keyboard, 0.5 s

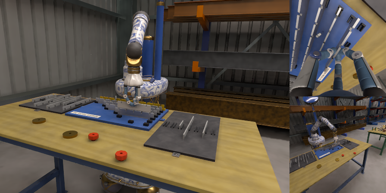R -49 261 933, 0 100 1, -38 0 -93, 0, tips 0 -11 146, 6 4 145, -4 4 145. Base. Camera 1207, 1 23 97, 100 -3 0

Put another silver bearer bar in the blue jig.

> d3 f28 s1 e1 z27
